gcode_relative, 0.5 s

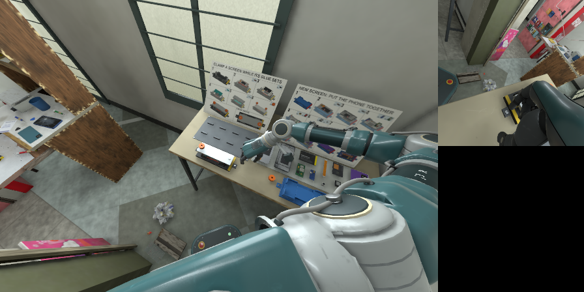R 363 -253 84, 0 0 -100, 15 99 0, 27, tips 15 18 124, 15 76 126, 6 43 74, -10 40 66, -21 39 59. Base. Head -18 57. Camera 118 -28 692, 51 -17 -84, -32 -95 0

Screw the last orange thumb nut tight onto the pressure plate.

G91 G1 X-37.6 Y-41.4 Z-0.8 A0.5 B0.2 C20.2 S26.9
